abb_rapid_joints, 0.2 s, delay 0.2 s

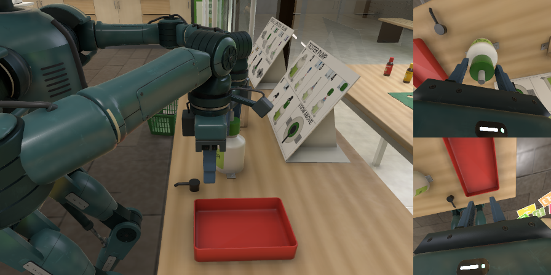R joints 96 54 -85 104 -84 98 -129, 451 -248 1000, 0 1 -100, -1 -100 -1, 34. L joints 90 10 -86 71 89 -94 -149, 520 13 952, -1 0 -100, 49 87 0, 60. Torso joints 365. Base. Camera 430 -680 1317, 3 86 -50, 100 -3 0
T_ROB_R: MoveAbsJ [96.0,53.8,-85.4,104.0,-83.8,98.0,-128.7], vmax, fine, tool0;
T_ROB_R: g_MoveTo 33.9;
T_ROB_L: MoveAbsJ [90.1,10.1,-86.3,71.0,89.3,-94.0,-148.7], vmax, fine, tool0;
T_ROB_L: g_MoveTo 59.8;
Set_torso [365.1];
Set_base [0.0,0.0,0.0];

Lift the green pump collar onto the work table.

T_ROB_R: MoveAbsJ [95.1,53.8,-84.3,104.1,-84.3,98.4,-128.6], vmax, fine, tool0;
T_ROB_L: MoveAbsJ [90.1,10.1,-86.5,71.1,89.3,-94.0,-164.6], vmax, fine, tool0;
T_ROB_L: g_MoveTo 36.8;
Set_base [-0.1,0.0,0.0];
